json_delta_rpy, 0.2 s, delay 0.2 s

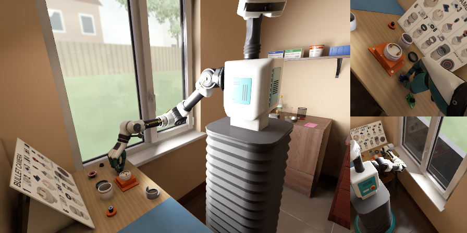R 458 -443 27, 0 -1 -100, 95 31 0, 3, tips 15 34 124, 16 59 125, 6 44 70, -10 40 62, -21 39 56. Base. Camera 742 326 520, -64 -72 -28, -74 68 -5

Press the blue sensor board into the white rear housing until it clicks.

{"arm": {"position": {"x": 4.2, "y": 28.7, "z": 30.8}, "rotation": {"roll": 0.1, "pitch": -0.7, "yaw": -7.2}, "grip": 0.00, "thumb": {"thumb_x": 0.1, "thumb_y": 1.9, "thumb_z": -0.5}, "index": {"index_x": 0.0, "index_y": -1.6, "index_z": -0.4}, "middle": {"middle_x": 0.0, "middle_y": 0.1, "middle_z": -1.9}, "little": {"little_x": -0.7, "little_y": 0.6, "little_z": -1.0}}}
